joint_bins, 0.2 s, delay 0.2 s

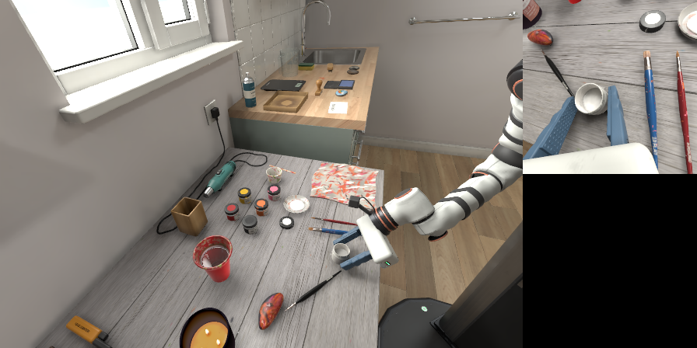R joints -39 7 109 -32 -30 -131, 326 -294 775, 71 -27 -66, -35 -94 1, 58. Torso joints 794. Camera 632 22 1345, -25 -76 -60, -92 38 -9

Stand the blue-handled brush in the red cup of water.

124 129 133 128 126 131 153 128
